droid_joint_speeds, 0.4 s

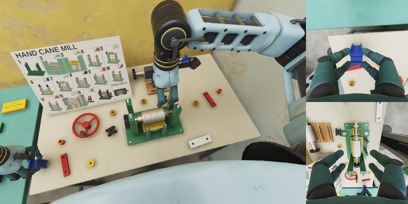R joints 86 42 -79 126 -88 98 84, 357 -101 269, 1 0 -100, -100 1 -1, 59, tips 19 -38 131, 19 37 131, -19 38 131, -19 -38 131. L joints 82 100 -116 125 -110 62 26, 288 406 72, -1 0 -100, 100 -7 -1, 24, tips 18 18 130, 19 -22 131, -19 -21 131, -19 19 130. Torso joints 767. Base. Camera 118 -12 651, 48 -12 -87, -23 -97 0

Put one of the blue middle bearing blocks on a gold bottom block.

[-0.11, 1.11, 0.17, 0.29, 0.09, -0.03, -0.82, 0.47, 0.000, 0.000, 0.000, 0.000, 0.000, 0.000, 0.000, 0.000, 0.000, 0.000, 0.000, 0.000, 0.14, -0.22, 0.40, 0.46, 0.22, 0.53, 0.12, 0.92, 0.000, 0.000, 0.000, 0.000, 0.000, 0.000, 0.000, 0.000, 0.000, 0.000, 0.000, 0.000, 0.000, 0.000, 0.000, 0.000]
